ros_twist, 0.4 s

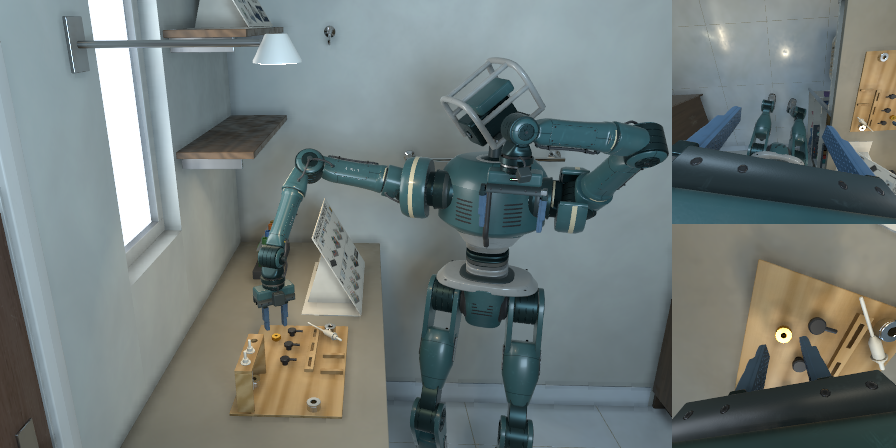R 348 -552 866, 0 0 -100, -72 69 0, 42. L 411 68 1261, 0 0 -100, 0 -100 0, 110. Base. Camera 1644 100 1683, -89 -32 -34, -33 94 -1

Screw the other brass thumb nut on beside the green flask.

right_twist: {linear: {x: 0.000, y: -0.002, z: -0.067}, angular: {x: 0.00, y: 0.00, z: 0.00}}
right_gripper: {position: 0.042}
left_twist: {linear: {x: 0.000, y: 0.000, z: 0.000}, angular: {x: 0.00, y: 0.00, z: 0.00}}
left_gripper: {position: 0.110}
cmd_vel: {linear: {x: 0.000, y: 0.000}, angular: {z: 0.000}}
